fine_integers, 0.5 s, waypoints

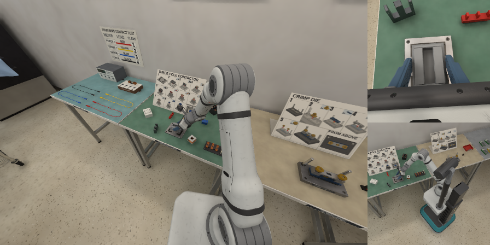R 565 295 52, 18 63 -76, 96 -27 0, 57. Base. Head 9 46. Camera 3 162 687, 69 10 -72, 15 -99 0
56484,29536,5219,-20787,-15737,-7757,5738,0,0,0,1496,8049

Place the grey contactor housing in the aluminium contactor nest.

56395,30129,4019,-20790,-15732,-7760,4900,-83,0,3,1494,8050
